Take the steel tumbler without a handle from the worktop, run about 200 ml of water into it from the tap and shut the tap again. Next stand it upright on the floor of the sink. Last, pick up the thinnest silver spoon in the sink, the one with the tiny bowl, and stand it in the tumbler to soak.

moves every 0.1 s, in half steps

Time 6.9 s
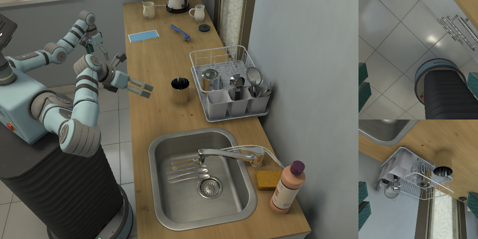C547 R454665449550574544425512565120e431634364 L377724582500600500581500442120e343685535

hold
R498500501501500502500
R492506508503498507500
R484514518508496518500
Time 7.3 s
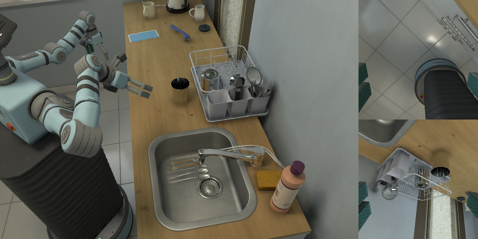C547 R453666450547575546424508565120e432635365 L377724582500600500581500442120e343685535

R472520532512494532500
R457524543515492544500
R442524552520490555500
R426518561524488570500
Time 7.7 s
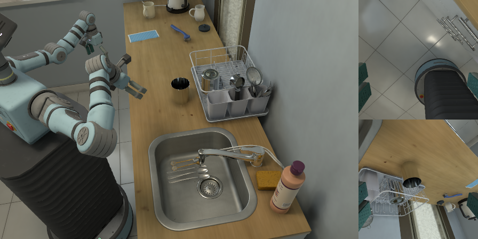C547 R443671460515580558424472559120e439641368 L377724582500600500581500442120e343685535

R419504564526488585500
R413486566527488597500
R411464565527488611500
R423438560525490622500
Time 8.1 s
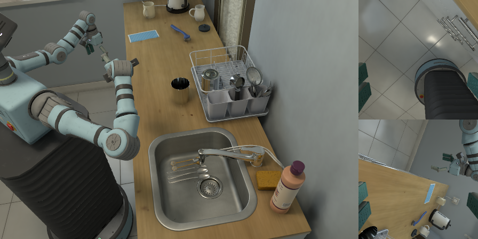C547 R424667473456555570465417543120e451658377 L377724582500600500581500442120e343685535

R450414555526490630500
R486400558530494633500
R528404569537508624500
R563418575544528610500
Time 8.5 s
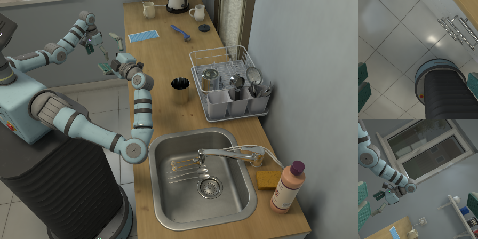C547 R424647487437481575550416520120e454686391 L377724582500600500581500442120e343685535

R590440566543542599500
R617462549538552597500
R649488531531562591500
R684514516523574584500
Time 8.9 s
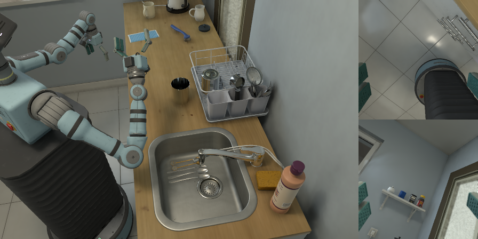C547 R452640496500436576591469473120e444711403 L376724582500600500581500442120e343685535

R708548507508584579500
R705586500491584574500
R674626503473574573500
R630654509461562571500
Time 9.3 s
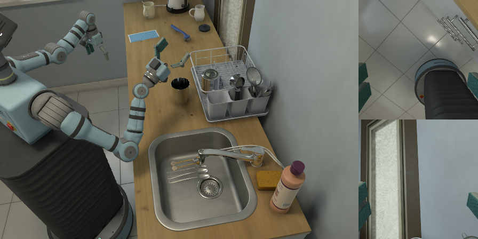C547 R493660498570462561568507427120e436721418 L377724582500600500581500442120e343685535

R580666518452544571500
R540674526444528572500
R504668535443512569500
R477656543444498566500
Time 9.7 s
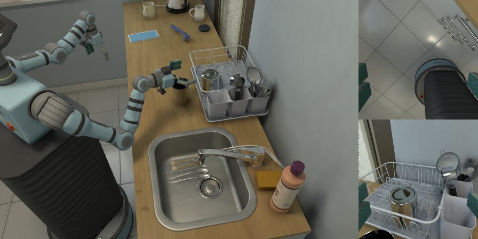C547 R500697505583524550551502414120e429723435 L377724582500600500581500442120e343685535

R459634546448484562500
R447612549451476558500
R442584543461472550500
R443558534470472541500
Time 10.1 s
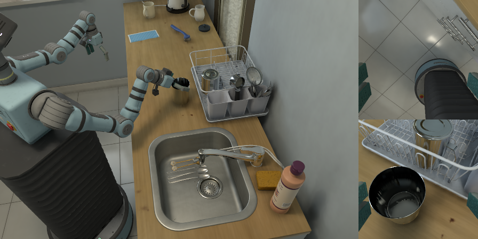C547 R488720515556568547566497425120e428718448 L377724582500600500581500442120e343685535

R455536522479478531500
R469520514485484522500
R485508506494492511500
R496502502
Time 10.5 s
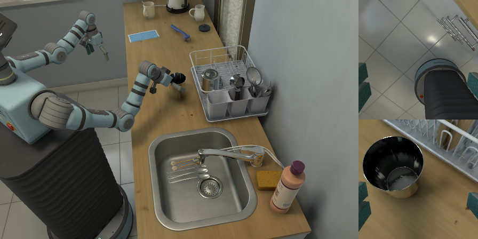C547 R482724518542579545573500432120e429714452 L377724582500600500581500442120e343685535

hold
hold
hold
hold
